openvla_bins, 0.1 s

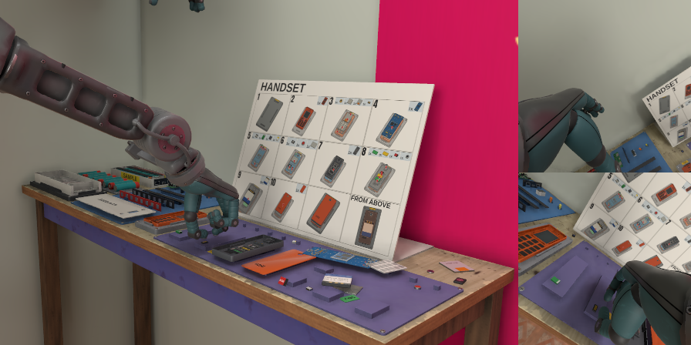R -83 115 919, 0 98 20, 71 -14 69, 4, tips 18 34 107, 18 61 108, 6 44 74, -10 40 66. L -173 -362 1131, -2 98 18, -72 11 -68, 96, tips 15 12 123, 21 -106 124, 4 -106 125, -13 -107 122. Base. Camera 296, 2 -98 -18

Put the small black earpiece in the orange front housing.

126 131 129 128 132 129 10 128 128 128 128 128 128 128 128 128 128 128 128 128 128 128 128 128 128 255 128 128 128 128 128 128 128 128 128 128 128 128 128 128 128
